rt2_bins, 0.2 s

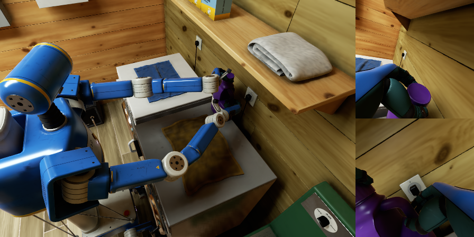R 860 44 162, 43 85 -29, 89 -45 0, 20, tips 15 30 124, 21 65 125, 4 65 125. L 862 114 278, 86 0 -50, 0 -100 1, 50, tips 13 -15 124, 20 -80 125, 4 -80 126. Base. Camera 280 -596 942, 25 61 -75, 92 -39 -1

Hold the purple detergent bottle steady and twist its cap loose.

0 128 128 128 128 128 128 241 128 128 128 128 128 128 128 128 128 128 128 128 129 129 129 161 128 128 128 128 128 128 128 128 128 128 128 128
